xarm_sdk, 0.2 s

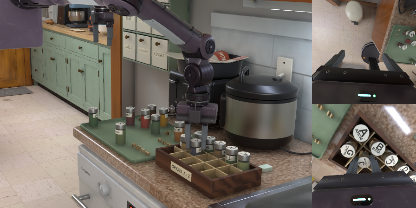R 434 -483 76, 0 0 -100, 68 -74 0, 33. L 510 241 292, 0 0 -100, 0 -100 0, 110. Base. Camera -370 -1468 527, 54 80 -25, 83 -55 1
right.set_servo_cartesian([434.1, -482.8, 76.5, -180.0, -0.1, 42.5])
right.set_gripper_position(254)
left.set_servo_cartesian([509.8, 240.8, 291.5, -179.9, 0.1, 0.0])
left.set_gripper_position(850)
base.move(0.0, 0.0, 0.0)

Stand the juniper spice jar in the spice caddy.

right.set_servo_cartesian([433.8, -482.5, 75.6, -180.0, -0.1, 42.4])
right.set_gripper_position(370)
left.set_servo_cartesian([509.8, 240.7, 291.6, -180.0, 0.1, 0.0])
base.move(0.1, -0.1, 0.0)
